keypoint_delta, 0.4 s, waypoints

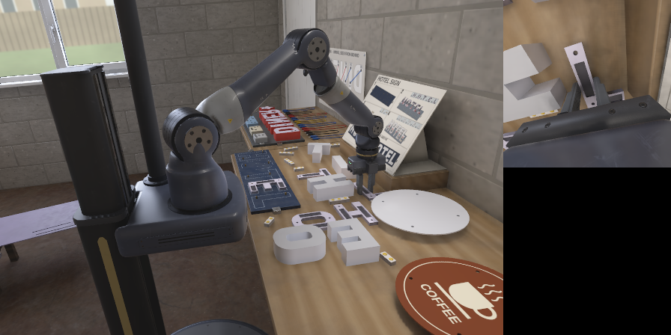R 343 528 1013, 1 100 0, 98 -1 18, 27. Base. Camera 540, -3 38 92, 100 7 0

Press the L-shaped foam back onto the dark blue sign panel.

R501498501516500502481501496 B500500500
